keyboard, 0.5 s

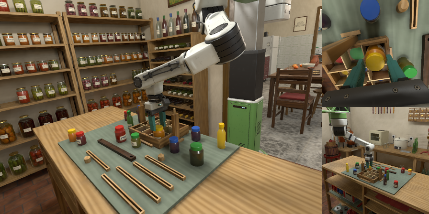R -43 327 775, -1 100 1, -74 0 -68, 51. Base. Camera 430, -3 29 96, 100 9 0

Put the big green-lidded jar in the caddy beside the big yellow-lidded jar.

> d10 r44 s30 z8
